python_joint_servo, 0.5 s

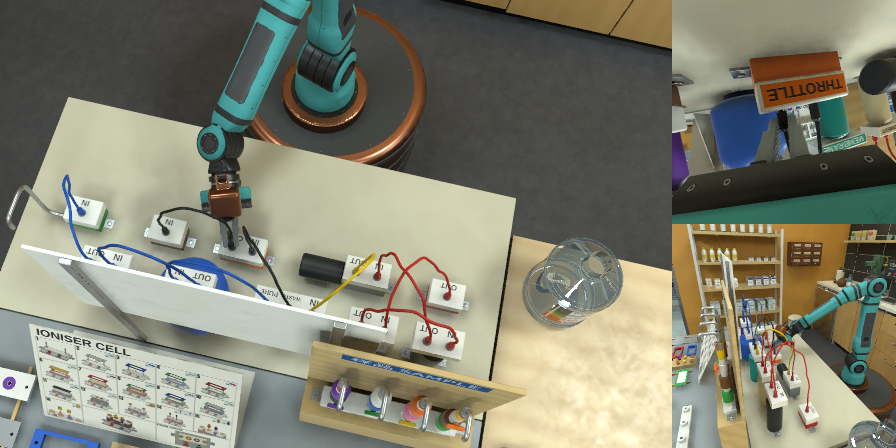R joints 6 -4 130 102 36 -121, 707 57 857, 78 49 -39, -53 85 0, 13. Base. Camera 1116 418 2494, -32 -10 -94, -43 90 5
arm.servo_j([0.113, -0.065, 2.275, 1.772, 0.631, -2.118])
arm.gripper.move(0.013)
base.move(0.000, 0.000, 0.000)

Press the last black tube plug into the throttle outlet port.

arm.servo_j([0.111, -0.061, 2.274, 1.750, 0.624, -2.098])
arm.gripper.move(0.000)
